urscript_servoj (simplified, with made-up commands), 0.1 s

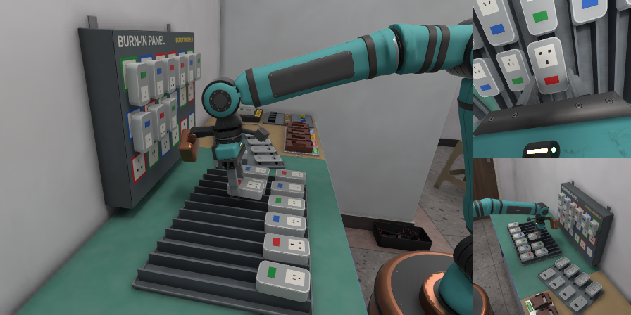R joints 17 17 91 2 83 8, 747 -204 85, -18 9 -98, 43 90 0, 53. Camera 927 427 437, -24 -89 -39, -97 25 4
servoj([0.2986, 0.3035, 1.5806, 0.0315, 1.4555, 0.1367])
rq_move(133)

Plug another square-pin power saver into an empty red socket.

servoj([0.3390, 0.2417, 1.5953, -0.0010, 1.3255, 0.1037])
rq_move(146)
